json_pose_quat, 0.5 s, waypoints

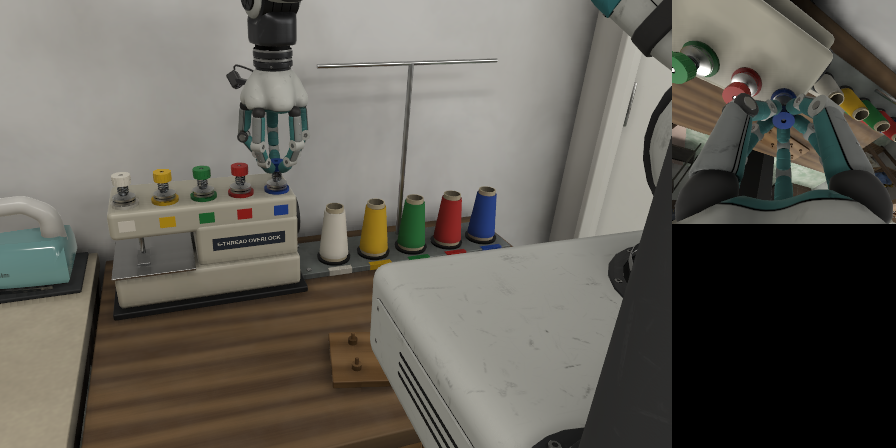R 681 196 227, -1 0 -100, -39 -92 0, 20, tips 0 -18 146, 18 -6 147, 11 14 147, -11 14 146, -18 -6 146. Base. Camera -156 340 524, 86 -26 -44, -28 -96 2
{"arm": {"position": [0.681, 0.196, 0.227], "rotation": [0.001, 0.980, -0.198, -0.002], "gripper": 0.020, "thumb": [0.000, -0.018, 0.146], "index": [0.018, -0.006, 0.147], "middle": [0.011, 0.014, 0.147], "ring": [-0.011, 0.014, 0.146], "little": [-0.018, -0.006, 0.146]}, "base": [0.000, 0.000, 0.000]}

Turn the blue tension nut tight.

{"arm": {"position": [0.681, 0.195, 0.228], "rotation": [0.002, 0.857, -0.516, -0.003], "gripper": 0.019, "thumb": [0.000, -0.019, 0.146], "middle": [0.011, 0.015, 0.147], "ring": [-0.012, 0.014, 0.146], "little": [-0.019, -0.006, 0.147]}}
